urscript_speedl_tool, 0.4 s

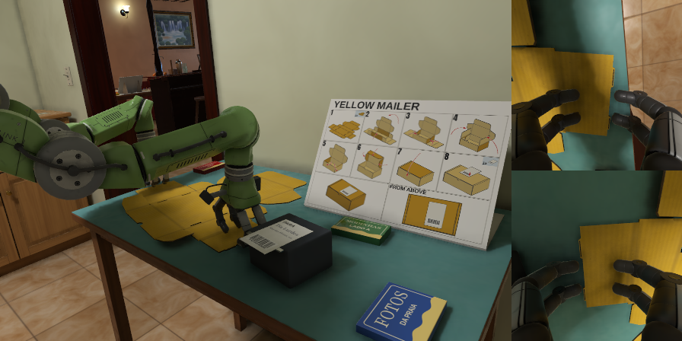R -66 380 739, -9 99 11, -59 -14 80, 43, tips 18 -30 131, 18 30 131, -18 30 131, -18 -30 130. L -362 379 1146, 8 99 -11, -58 14 80, 44, tips 18 30 131, 18 -30 131, -18 -30 131, -18 30 130. Base. Camera 388, -2 29 96, 100 8 0

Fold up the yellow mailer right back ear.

speedl(in_tool([0.003, 0.028, 0.023, 0.00, 0.00, 0.00]), a=5) # right
rq_move(168) # right
set_thumb([0.000, 0.000, 0.000]) # right
set_index([0.000, 0.000, 0.000]) # right
set_middle([0.000, 0.000, 0.000]) # right
set_ring([0.000, 0.000, 0.000]) # right
speedl(in_tool([0.000, -0.028, 0.021, 0.00, 0.00, 0.00]), a=5) # left
rq_move(166) # left
set_thumb([0.000, 0.000, 0.000]) # left
set_index([0.000, 0.000, 0.000]) # left
set_middle([0.000, 0.000, 0.000]) # left
set_ring([0.000, 0.000, 0.000]) # left
set_base([0.000, 0.000, 0.000])
